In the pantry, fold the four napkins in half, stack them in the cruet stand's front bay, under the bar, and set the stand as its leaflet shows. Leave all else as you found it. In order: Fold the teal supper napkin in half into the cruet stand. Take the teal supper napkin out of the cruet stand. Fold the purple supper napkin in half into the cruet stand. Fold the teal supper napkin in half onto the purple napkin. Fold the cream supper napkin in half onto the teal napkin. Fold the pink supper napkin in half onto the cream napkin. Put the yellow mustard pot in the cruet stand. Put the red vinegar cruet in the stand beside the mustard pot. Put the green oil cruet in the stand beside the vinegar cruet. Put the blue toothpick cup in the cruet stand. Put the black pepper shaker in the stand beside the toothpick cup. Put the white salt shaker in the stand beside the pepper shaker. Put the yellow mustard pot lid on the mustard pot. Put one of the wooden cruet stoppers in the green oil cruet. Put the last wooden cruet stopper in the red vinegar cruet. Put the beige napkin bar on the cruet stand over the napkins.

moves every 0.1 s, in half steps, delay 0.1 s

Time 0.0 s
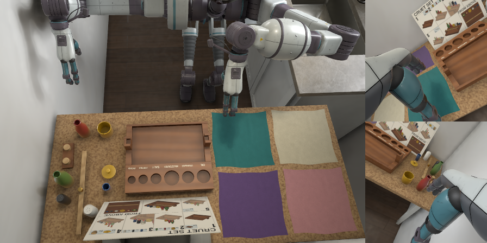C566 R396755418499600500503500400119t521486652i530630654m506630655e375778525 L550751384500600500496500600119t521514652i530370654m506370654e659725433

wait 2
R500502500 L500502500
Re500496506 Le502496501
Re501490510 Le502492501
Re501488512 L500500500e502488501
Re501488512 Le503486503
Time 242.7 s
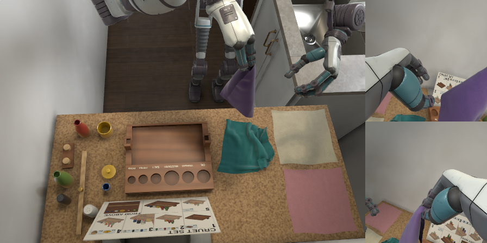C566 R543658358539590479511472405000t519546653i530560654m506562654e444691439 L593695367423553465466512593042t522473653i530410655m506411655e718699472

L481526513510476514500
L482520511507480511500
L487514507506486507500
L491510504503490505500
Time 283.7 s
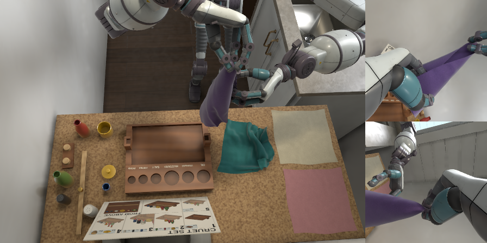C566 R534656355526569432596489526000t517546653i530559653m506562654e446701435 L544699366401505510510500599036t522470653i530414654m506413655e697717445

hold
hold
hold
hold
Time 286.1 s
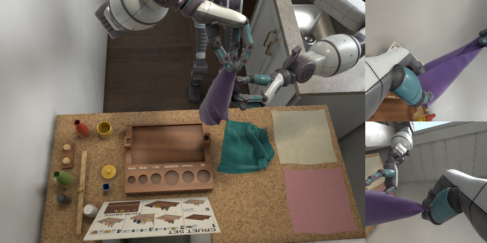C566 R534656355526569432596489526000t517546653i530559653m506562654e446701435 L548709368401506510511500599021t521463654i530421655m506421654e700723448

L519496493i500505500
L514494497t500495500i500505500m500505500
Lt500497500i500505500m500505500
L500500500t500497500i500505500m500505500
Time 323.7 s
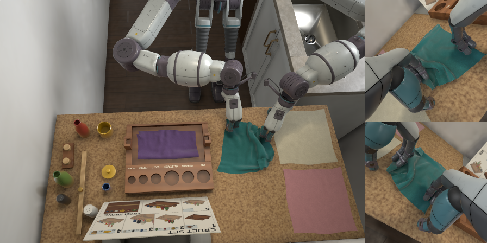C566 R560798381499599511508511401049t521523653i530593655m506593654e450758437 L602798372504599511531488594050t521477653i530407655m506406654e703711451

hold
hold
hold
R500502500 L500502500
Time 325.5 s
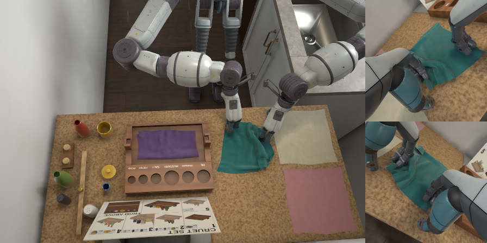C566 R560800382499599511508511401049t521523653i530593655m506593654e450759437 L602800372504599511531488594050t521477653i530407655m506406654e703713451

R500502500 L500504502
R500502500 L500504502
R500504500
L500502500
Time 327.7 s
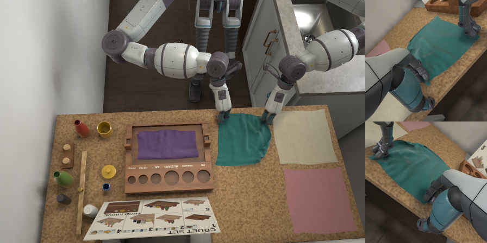C566 R548801395498599512518512402050t521523653i530594655m506593654e435759449 L606801395503599512525488596050t521477653i530407655m506406654e713716462

R487502532500496500500 L495504545i500499500
R491502531502496500500 L496504542500498500500
R494502526502496500500 L499504535502498500500
R495500520i500498499 L497504528502498500500
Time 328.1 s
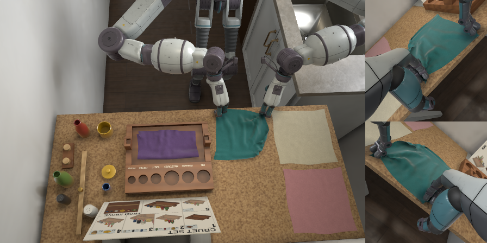C566 R546801402498599512521512403050t521523653i530594655m506593654e432759452 L605801404502599511523489597051t521477653i530405655m506406654e715717465

R495500514500498502500 L497502519
R498500509 L497502513i500503499
hold
Ri500501501 Li500503500
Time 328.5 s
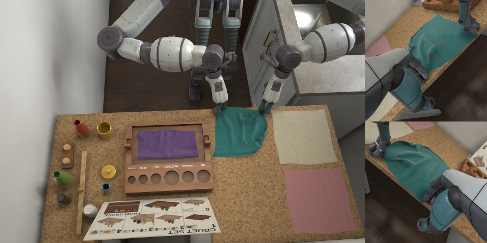C566 R546801404497599512522512403049t521523653i530592654m506593654e431759453 L604801407502599512522488597050t521477653i530407654m506406654e716718465

hold
hold
R500500500498500499500 L500502500498500500500
R500500502495500497500 L500502502496498501500
R500502502491500498500 L500502502492498502500
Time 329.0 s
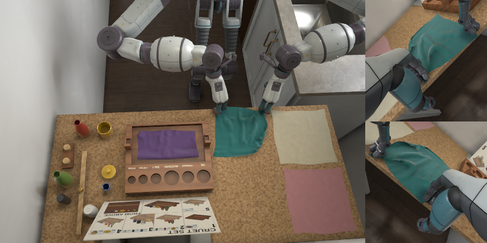C566 R546801404498599510522510403050t521523653i530593655m506593654e431759453 L604801407502599510522489597049t521477653i530408655m506406654e716718465

R500500502487500497500 L500500502486498501500
R501500504483500496500 L501500504480498503500i501500500
R501500506478502495500 L499500504478498503500i500499500
R503502505476502494500 L499502504477496506500
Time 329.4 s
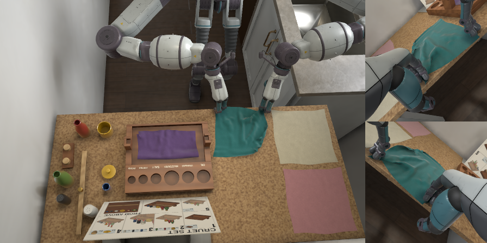C566 R546801404500600498522498402050t521523653i530593655m506593654e429761456 L604801407500600498521502598049t521477653i530408655m506406654e718722468

R503502503476502494500 L499500504477496506500e511522518
R503502503476502494500 L499502504476496504500
R503502503476502494500 L499502504474496504500
R502504501476500494500e489514521 L499504504474496504500
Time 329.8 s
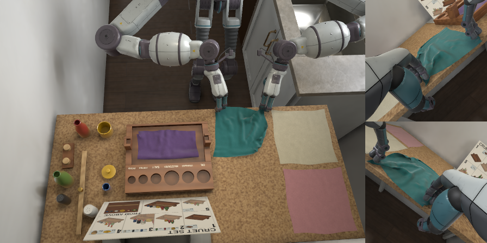C566 R547801404504598481520480404050t521523653i530593655m506593654e427765461 L604801407497598481517520596050t521477653i530407655m506406654e720727472

R503504503476500494500 L499504504476496504500
R502502501476502494500 L499506502476496502500e501526504
R502504501476502496500 L498506500476496502500
R502506501476500496500 L498506500476496504500
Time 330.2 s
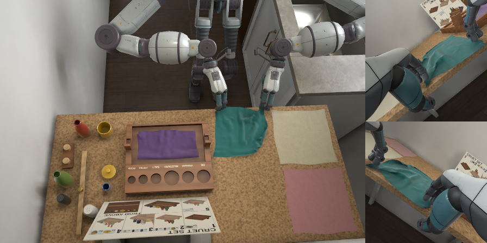C566 R548801403508593464519463409050t521523653i530593655m506593654e425769466 L603801407495593464514537592050t521477653i530407655m506406654e721733473

R502508501476500494500 L498508500476496504500
R502508500476502494500 L498508500474496503500
R503508497476502496500 L495508497474496503500
R510512489478502495500e507526513 L491512488478496503500e484534485
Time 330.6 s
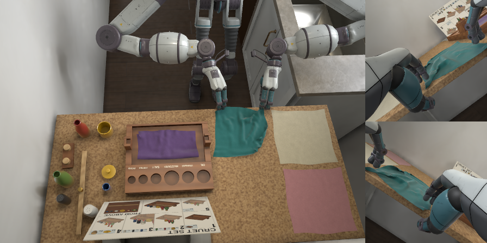C566 R549802403511585448517447417050t521523653i530593655m506593654e424774471 L603802406494585448510553584050t521477653i530407655m506406654e720741474

R514516480480500495500e512524505 L486516479482496502500e480528476
R514518474e514520497 L487518472488498501500e478522477
R512520474496500499500e515514492 L489518472e485514481
R508516483 L494516483
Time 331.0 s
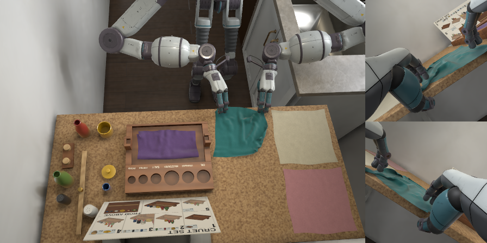C566 R552805398512580441516440422050t521523653i530593655m506593654e427778471 L600805401494580440508560579050t521477653i530407655m506406654e716745470

R502516493 L499514494
L500510500
hold
hold
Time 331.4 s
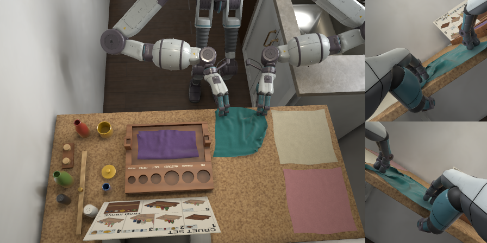C566 R552807397512580441516440422050t521523653i530593655m506593654e427779471 L600807400494580440508560579050t521477653i530407655m506406654e715746469

hold
R500502500
R500506500 L500504500
R500506500 L500506500
R500506500 L500506500
L500506500
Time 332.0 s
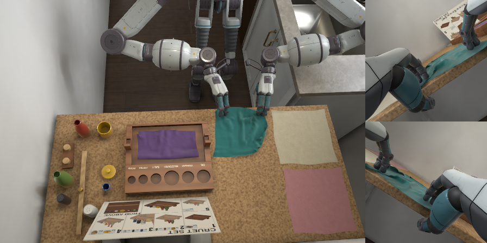C566 R552808397512580441516439422050t521523653i530593655m506593654e427780471 L600808400494580440508560579050t521477653i530407655m506406654e715747469

L500504500
hold
Lm500501501
Lm500502501
R500504498
Rm500498500
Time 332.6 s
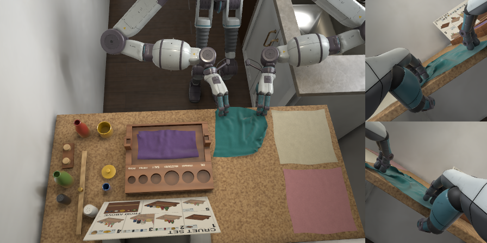C566 R552808397512579440516439422050t521523653i530593655m506594654e427780471 L600808400494579440508561579050t521477653i530407655m506406655e715747469

hold
Lm500502499
R500504500 L500506502
R499504504 L500506508
R500504508 L501504514
R501502510m501497500 L502504516
R499502513m501495500 L502504516
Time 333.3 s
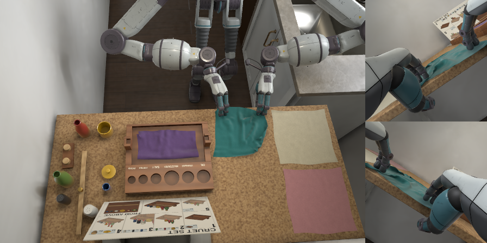C566 R552808398512579440516439422051t521523653i530594655m506596655e427780472 L600808402494579440508561579051t521477653i530405655m506405655e716748470

R499502513 L500504516m500504500
R499504513m500495499 L500504516i500503499m500504499
R501504512m500494498 L502504516m500505499
R499504513 L502504518i500504500
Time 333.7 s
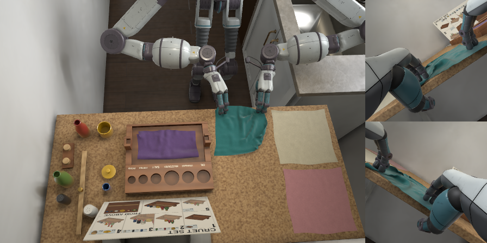C566 R552808401512579440516439422051t521523653i530593655m506596656e427781473 L600808405494579440508561579051t521477653i530405654m506405655e716749471

R499502513m500493498 L502504518m501506499
L501504514
R501504504m499493498
R500504502
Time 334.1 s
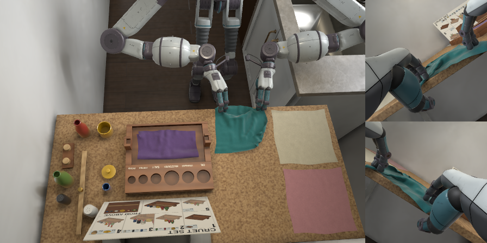C566 R552808402512579440516439422051t521523653i530593655m506595655e427781474 L600808407494579439508561579050t521477653i530406655m506406655e717749473

Rm500493498 L500506502
Li500503499
Rm500492498
Rt500497500i500502500m500495499 Lt500503500i501501499m499503498
R500502500t500494500i500506500m500499499 L500504502t500506500i501496500m499499499
R500500500m500500499 L500502502i500495500m499498499
